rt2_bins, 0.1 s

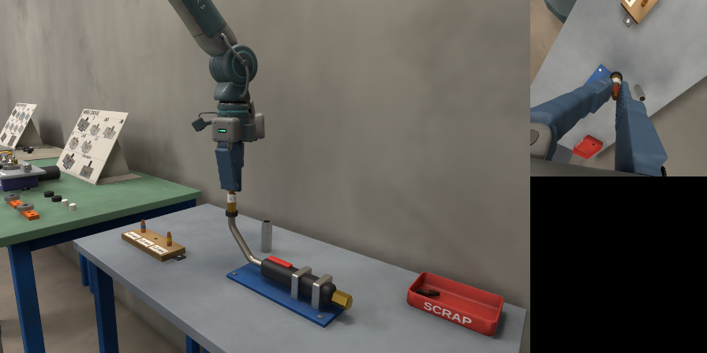R 586 -88 184, 0 0 -100, 87 49 1, 10. Camera 130 -625 369, 70 68 -22, 70 -71 2

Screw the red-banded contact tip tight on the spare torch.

0 128 127 128 128 128 82 255
